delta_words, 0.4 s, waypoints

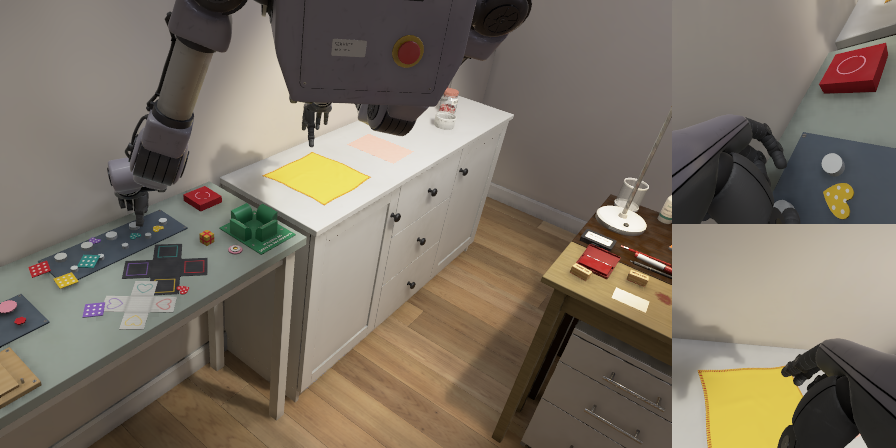R -13 677 1491, 0 100 0, -14 0 99, 96, tips 15 -12 123, 26 105 124, 5 106 125, -16 106 122, -40 102 103. L -447 845 1222, 0 100 0, 26 0 -97, 24, tips 15 -19 109, 23 -73 110, 5 -43 75, -11 -40 66, -27 -38 60. Base. Camera 872, 5 55 83, 100 -10 0

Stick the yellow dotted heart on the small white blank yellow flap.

R right 0 L right 4 up 1 near 1 ccw 2 open 1t500500500i500500501m500500500r500500501l500500500 B500500500
